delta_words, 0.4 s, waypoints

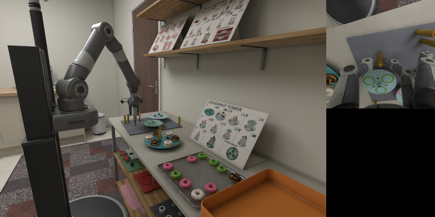R -222 394 1283, 0 100 0, -21 0 98, 13, tips 0 -21 175, 30 110 169, 0 15 178, -30 110 169. Base. Camera 1246, 0 24 97, 100 0 0

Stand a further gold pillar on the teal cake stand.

R right 39 up 46 near 42 tipaway 0 close 12t500509497i500499501m500486495r500490506 B500500500
